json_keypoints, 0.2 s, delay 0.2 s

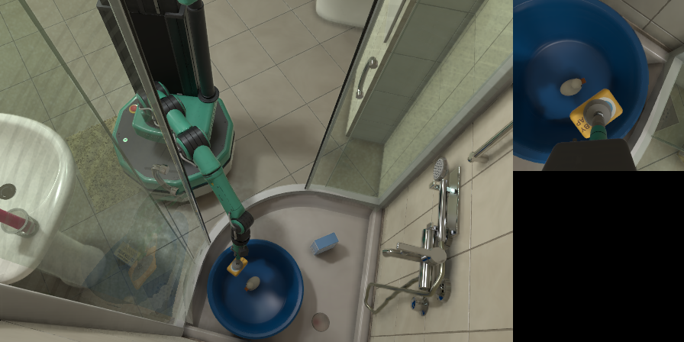R 584 382 267, 41 -2 -91, 44 -87 22, 0. Camera 851 455 1834, -40 -3 -92, -12 99 2
{"arm": {"points": [534.9, 384.7, 376.4, 579.8, 390.6, 264.8, 588.7, 373.2, 269.3]}}

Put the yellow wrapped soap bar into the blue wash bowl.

{"arm": {"points": [542.3, 383.3, 297.0, 588.3, 389.1, 185.9, 597.1, 371.7, 190.4]}}
